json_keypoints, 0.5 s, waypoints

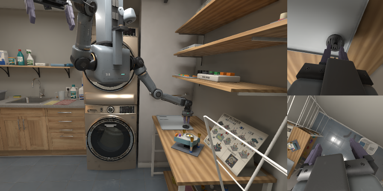R 508 -500 1645, 43 0 -90, 0 -100 0, 94. L 305 724 952, 0 0 -100, 65 76 0, 28. Base. Camera 1054 -633 1515, -71 68 -19, 69 72 3
{"right": {"points": [455.7, -499.7, 1753.1, 507.4, -442.8, 1644.8, 507.7, -556.8, 1645.0]}, "left": {"points": [304.6, 724.2, 1071.7, 320.4, 742.2, 951.7, 289.2, 705.4, 951.8]}, "base": [0.0, 0.0, 0.000]}

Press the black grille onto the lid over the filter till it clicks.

{"left": {"points": [304.4, 725.3, 1046.6, 320.3, 743.2, 926.6, 288.8, 706.7, 926.7]}, "base": [-0.1, 0.1, 0.000]}
